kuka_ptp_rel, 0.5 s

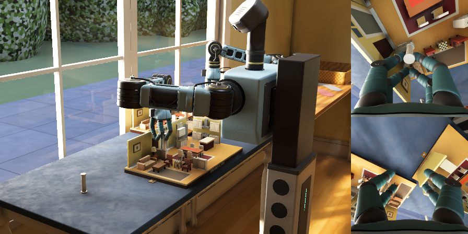R joints 87 81 -71 115 -84 104 94, 402 -361 200, 0 0 -100, -50 86 0, 57, tips 19 -36 131, 19 37 131, -19 36 131, -19 -36 131. L joints 93 28 -95 108 -89 85 -125, 416 43 105, 2 -1 -100, -91 42 -2, 10, tips 19 13 130, 19 -13 131, -19 -6 128, -19 6 128. Torso joints 642. Base. Camera -562 1486 671, 51 -82 -27, -84 -54 1

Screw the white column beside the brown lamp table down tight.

R: PTP_REL {A1 0.03, A2 0.01, A3 0.02, A4 0.11, A5 0.02, A6 0.03, A7 0.10}
R: GRIP(56.9)
L: PTP_REL {A1 -0.64, A2 -1.30, A3 0.63, A4 -2.19, A5 0.10, A6 0.47, A7 -24.98}
L: GRIP(0.0)
